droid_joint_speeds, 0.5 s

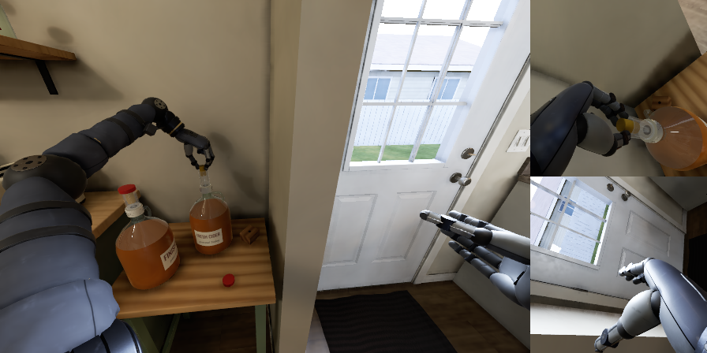R joints 51 21 -25 142 25 -95 138, 490 -59 1131, 53 85 1, 80 -49 -33, 96, tips 15 -12 123, 21 106 124, 4 106 125, -13 107 122, -28 104 102. L joints -28 111 39 56 133 -86 -70, 495 580 1084, 14 9 -99, -64 77 -2, 13, tips 15 -31 124, 24 -60 125, 6 -57 125, -10 -43 56, -22 -42 51. Torso joints 571. Base. Camera 126 52 1316, 75 51 -42, 56 -83 0

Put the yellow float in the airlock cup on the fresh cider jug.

[0.00, 0.00, 0.00, 0.00, 0.00, 0.00, 0.00, 0.00, 0.000, 0.000, 0.000, 0.000, 0.000, 0.000, 0.000, 0.000, 0.000, 0.000, 0.000, 0.000, 0.000, 0.000, 0.000, 0.01, -0.01, 0.00, 0.01, -0.01, 0.01, 0.02, 0.75, -0.002, 0.032, 0.005, 0.001, -0.029, 0.004, 0.000, -0.022, 0.002, 0.000, 0.001, 0.002, 0.000, 0.000, 0.000, 0.000, 0.000, 0.000, 0.000]
